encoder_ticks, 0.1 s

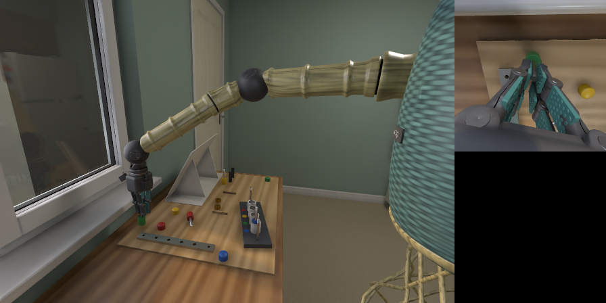R joints 90 7 49 52 -62 -59 -137, 946 -35 98, 0 0 -100, -11 -99 0, 9. Torso joints 822. Base. Camera 332 539 563, 39 -88 -28, -91 -41 1
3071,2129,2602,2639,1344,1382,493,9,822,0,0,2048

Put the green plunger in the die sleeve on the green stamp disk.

3124,2173,2585,2756,1332,1405,566,0,823,0,0,2048
